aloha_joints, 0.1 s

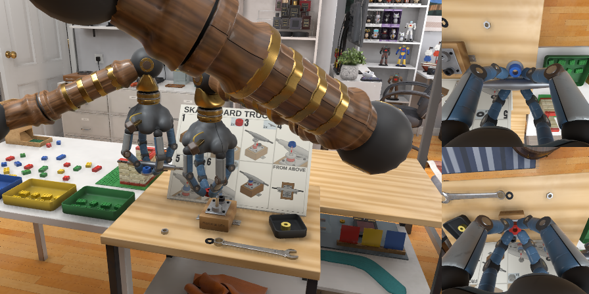R joints 62 60 -97 121 61 -98 15, 550 -200 125, 0 0 -100, 72 69 0, 18, tips 0 -19 179, 18 0 179, 0 19 179, -19 0 179. L joints 17 47 -69 99 46 -113 22, 612 -12 138, 0 0 -100, -73 68 0, 40, tips 0 30 179, 31 -1 178, -1 -30 180, -29 0 179. Torso joints 406. Base. Camera -274 -456 543, 91 25 -34, 27 -96 2
[0.293, 0.823, -1.196, 1.732, 0.810, -1.979, 0.380, 0.21, 0.000, 0.030, 0.179, 0.031, -0.001, 0.178, -0.001, -0.030, 0.180, -0.029, 0.000, 0.179, 1.080, 1.049, -1.699, 2.104, 1.067, -1.705, 0.253, 0.09, 0.000, -0.019, 0.179, 0.018, 0.000, 0.179, 0.000, 0.019, 0.179, -0.019, 0.000, 0.179, 0.406, 0.000, 0.000, 0.000]

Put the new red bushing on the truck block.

[0.292, 0.823, -1.196, 1.733, 0.811, -1.980, 0.381, 0.13, 0.000, 0.020, 0.174, 0.017, -0.002, 0.172, 0.000, -0.015, 0.173, -0.013, 0.003, 0.171, 1.045, 1.080, -1.633, 2.063, 1.117, -1.723, 0.202, 0.02, 0.000, -0.011, 0.174, 0.006, 0.000, 0.173, 0.000, 0.005, 0.173, -0.007, 0.000, 0.173, 0.406, 0.000, 0.000, 0.000]
